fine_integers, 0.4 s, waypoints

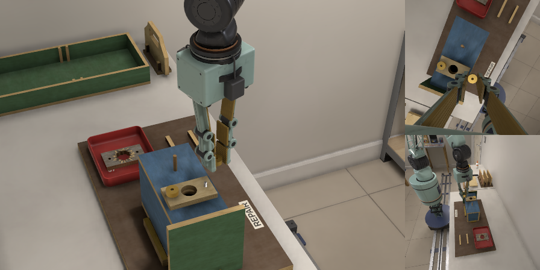R 439 -390 242, -2 -1 -100, -95 -30 2, 24. Camera 834 547 1094, -29 -73 -62, -93 37 0
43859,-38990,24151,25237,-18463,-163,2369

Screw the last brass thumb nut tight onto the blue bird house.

46455,-37745,22580,28196,-13841,41,1029
